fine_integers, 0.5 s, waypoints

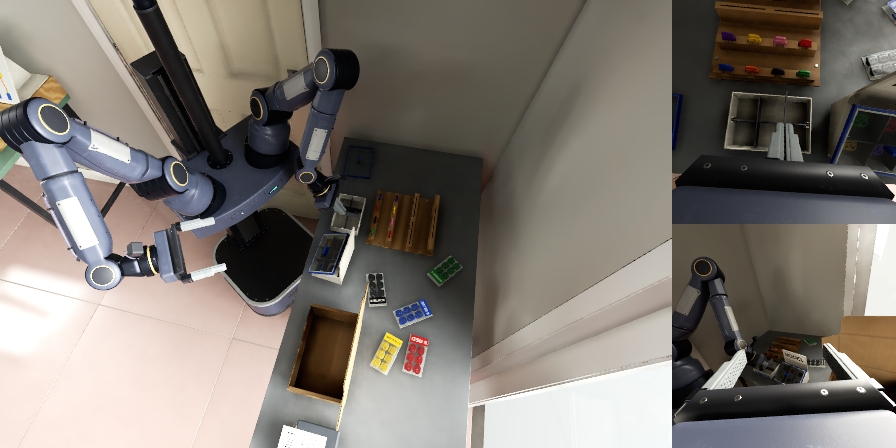R 385 -220 393, 39 91 -16, 90 -41 -12, 110. L 384 185 71, 42 25 -87, 51 -86 0, 1. Base. Camera 869 -263 1131, -38 32 -87, 70 71 -4
38519,-22042,39329,-16820,-9660,-13230,11000,38394,18487,7080,-28108,-7774,-7274,84,0,0,0

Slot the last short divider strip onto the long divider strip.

38533,-22060,39322,-16818,-9670,-13239,11000,38350,18589,6115,-28093,-8011,-7231,0,-9,-9,4
